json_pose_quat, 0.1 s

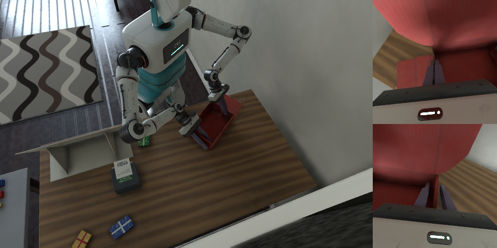R 493 -187 46, 85 -1 -53, -1 -100 0, 34. L 471 53 55, 55 -1 -84, -3 -100 -1, 2. Base. Camera 652 -672 1042, -28 44 -85, 82 58 3
{"right": {"position": [0.493, -0.187, 0.046], "rotation": [0.001, 0.875, -0.004, 0.484], "gripper": 0.034}, "left": {"position": [0.471, 0.053, 0.055], "rotation": [0.000, -0.958, 0.015, -0.287], "gripper": 0.002}, "base": [0.000, 0.000, 0.000]}

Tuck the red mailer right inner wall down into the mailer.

{"right": {"position": [0.494, -0.188, 0.049], "rotation": [0.003, 0.870, -0.008, 0.493]}, "left": {"position": [0.471, 0.055, 0.047], "rotation": [0.009, -0.960, 0.019, -0.281], "gripper": 0.000}}
